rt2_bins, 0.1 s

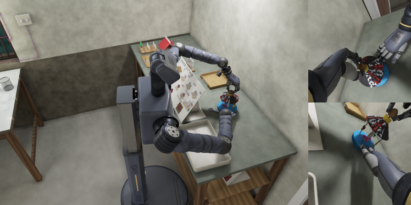R 523 209 4, 3 4 -100, 56 83 5, 29, tips 56 104 74, 26 143 97, 4 153 102, -18 145 98, -40 123 85. L 588 352 168, -1 1 -100, -80 60 2, 17, tips 14 -31 124, 24 -63 126, 5 -62 125, -10 -41 56, -22 -42 51. Base. Camera -22 -912 1273, 4 74 -68, 100 -8 -3

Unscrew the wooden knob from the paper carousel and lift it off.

0 128 128 128 128 128 128 217 128 128 128 128 128 128 128 128 128 128 128 128 128 128 128 129 128 127 130 128 154 250 128 128 128 128 128 128 128 128 128 128 128 128 128 128 128 128 128 128
